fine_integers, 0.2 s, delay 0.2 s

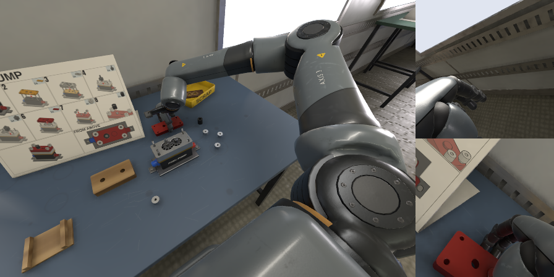R 618 -147 836, 0 0 -100, 100 2 0, 52, tips 16 14 124, 27 82 125, 6 82 124, -13 40 62. L 313 566 1011, 0 1 -100, -70 -71 -1, 96, tips 17 13 122, 29 -106 123, 6 -107 125, -18 -107 121. Base. Camera 117 -41 1285, 57 -35 -74, -52 -85 0
61811,-14671,83611,-21939,-22416,-12,5219,1639,1356,12358,2676,8208,12456,560,8243,12427,-1323,4041,6153,31259,56640,101105,-28986,11862,26,9600,1693,1268,12195,2906,-10601,12348,560,-10694,12458,-1799,-10698,12101,0,0,0

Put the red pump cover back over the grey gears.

60736,-14407,88194,-21936,-22414,-6,3768,1866,3909,11867,2579,6738,12268,560,6968,12145,-1324,4092,5809,31257,56640,101109,-28986,11861,25,9600,1692,1268,12195,2906,-10601,12348,560,-10694,12458,-1799,-10698,12101,-5,8,-1
